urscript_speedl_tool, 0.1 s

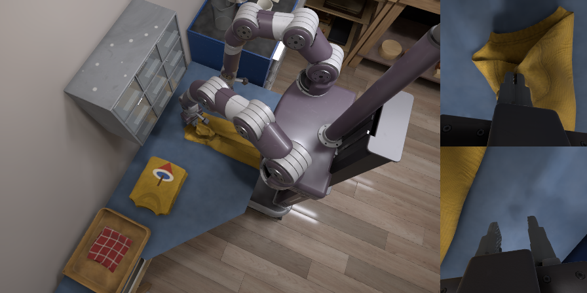R 17 1095 659, -10 99 4, -26 -6 96, 39. L -129 1110 512, 1 100 -1, 76 0 65, 3. Base. Camera 1957, 0 94 33, 100 0 0

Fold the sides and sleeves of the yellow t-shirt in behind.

speedl(in_tool([0.000, 0.000, 0.000, 0.00, 0.00, 0.00]), a=5) # right
rq_move(148) # right
speedl(in_tool([0.011, -0.007, -0.006, 0.00, 0.00, 0.00]), a=5) # left
rq_move(244) # left
set_base([0.000, 0.000, 0.00])
